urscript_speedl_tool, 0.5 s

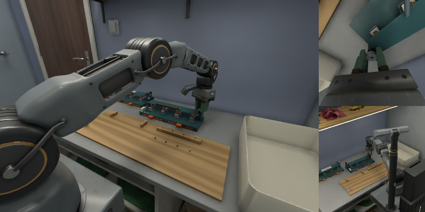R 205 290 624, 0 100 0, -51 0 86, 24. Base. Camera 377, 0 41 91, 100 -1 0

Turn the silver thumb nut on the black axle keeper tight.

speedl(in_tool([0.000, -0.001, 0.000, 0.01, 0.00, 2.06]), a=5)
rq_move(206)
set_base([0.000, 0.000, 0.000])
